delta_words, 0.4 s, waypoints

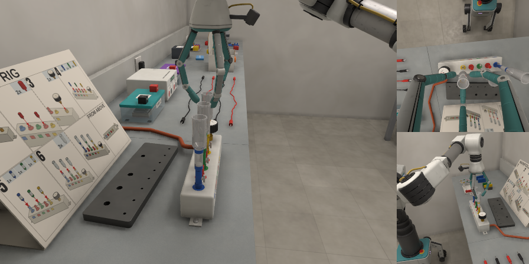R 24 203 625, 0 100 0, -68 0 -74, 39, tips 0 -26 200, 22 13 199, -22 13 199. Camera 393, 0 41 91, 100 -1 0

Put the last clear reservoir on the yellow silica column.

R up 25 tipaway 0 open 1t500499500i500500500m499500501
